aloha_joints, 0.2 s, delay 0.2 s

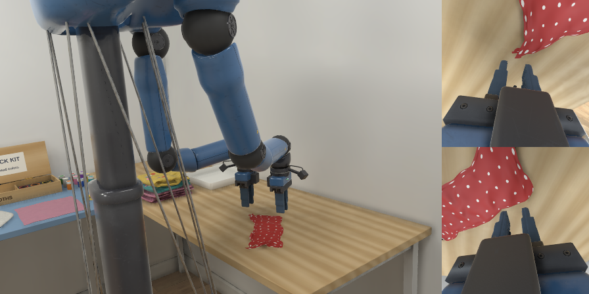R joints -40 25 62 0 -87 -86, 461 109 850, 0 0 -100, 81 59 0, 24. L joints 4 -6 102 0 -97 -59, 395 237 850, -1 0 -100, -81 -58 1, 28. Torso joints 777. Base. Camera -304 -1041 1368, 42 88 -20, 89 -44 -7
[0.069, -0.107, 1.786, 0.002, -1.689, -1.021, 0.30, -0.706, 0.433, 1.086, -0.002, -1.519, -1.499, 0.25, 0.777, 0.000, 0.000, 0.000]

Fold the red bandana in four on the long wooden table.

[0.060, -0.109, 1.768, 0.005, -1.667, -0.752, 0.30, -0.723, 0.535, 0.899, -0.003, -1.432, -1.734, 0.25, 0.777, 0.000, 0.000, 0.000]
